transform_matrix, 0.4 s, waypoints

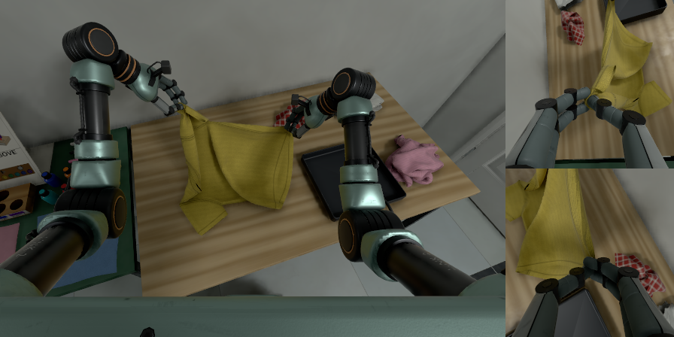R 621 -116 998, 26 45 -85, 97 -13 23, 0, tips 0 -3 142, 12 -1 143, -12 7 146. L 622 200 1089, 25 -45 -85, -97 -11 -23, 0, tips 0 5 142, 12 -7 145, -12 -7 145. Base. Head 0 57. Camera 123 0 1548, 54 0 -84, 0 -100 0
right matrix: 0.005 0.965 0.261 0.621 0.882 -0.127 0.453 -0.116 0.471 0.229 -0.852 0.998; gripper: 0.000; thumb: 0.000 -0.003 0.142; index: 0.012 -0.001 0.143; middle: -0.012 0.007 0.146
left matrix: -0.007 -0.967 0.255 0.622 -0.885 -0.112 -0.452 0.200 0.466 -0.229 -0.855 1.089; gripper: 0.000; thumb: 0.000 0.005 0.142; index: 0.012 -0.007 0.145; middle: -0.012 -0.007 0.145
base: 0.000 0.000 0.000
head: -0.001 1.002

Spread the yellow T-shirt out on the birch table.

right matrix: 0.006 0.965 0.261 0.622 0.883 -0.127 0.453 -0.116 0.470 0.228 -0.853 0.997; thumb: 0.000 0.015 0.131; index: 0.012 -0.012 0.137; middle: -0.012 -0.011 0.136
left matrix: -0.007 -0.967 0.254 0.624 -0.885 -0.113 -0.453 0.200 0.466 -0.228 -0.855 1.088; thumb: 0.000 -0.015 0.131; index: 0.012 0.010 0.137; middle: -0.012 0.010 0.137
